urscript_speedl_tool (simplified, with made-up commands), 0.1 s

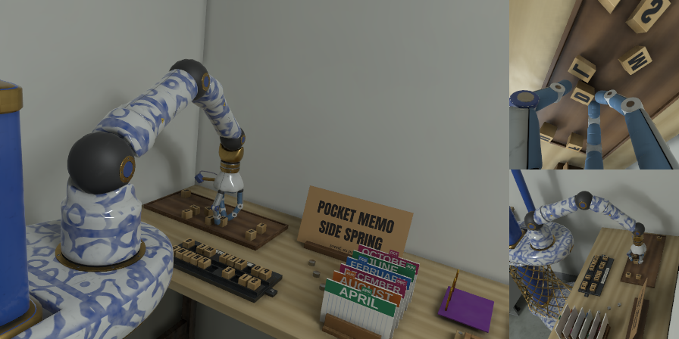R -31 577 1320, 0 100 1, 50 -1 86, 26, tips 0 -43 147, 8 6 147, -9 5 146. Base. Camera 611, 3 30 95, 99 -10 0

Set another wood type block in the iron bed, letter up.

speedl(in_tool([0.000, 0.000, 0.000, 0.00, 0.00, 0.00]), a=5)
rq_move(218)
set_thumb([0.000, 0.046, 0.000])
set_index([0.000, 0.000, 0.000])
set_middle([0.000, 0.000, 0.000])
set_base([0.000, 0.000, 0.00])
